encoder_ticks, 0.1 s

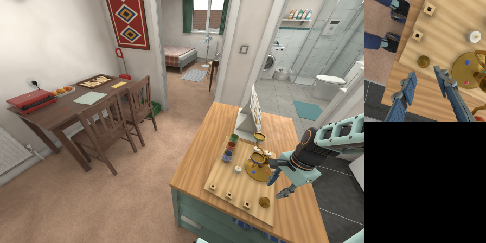R joints 28 13 18 127 -6 40 -132, 386 -74 953, 0 0 -100, 81 59 0, 42. Torso joints 360. Base. Camera -3 171 1507, 71 33 -63, 42 -91 0
2368,2198,2252,3496,1979,2507,542,42,360,0,0,2048

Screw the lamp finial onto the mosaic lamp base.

2353,2257,2234,3523,1941,2422,574,42,360,0,0,2048
